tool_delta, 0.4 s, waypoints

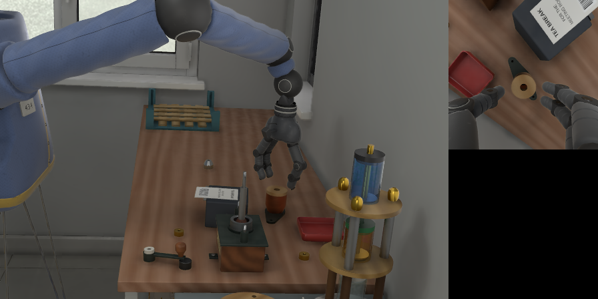R 186 628 1694, -1 100 1, -69 -1 72, 71, tips 0 -48 176, 15 46 178, -15 46 178. Base. Camera 737, 2 31 95, 100 -6 0

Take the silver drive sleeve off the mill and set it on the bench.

R511498495500500497483t500512500i500488500m500488500 B500500500
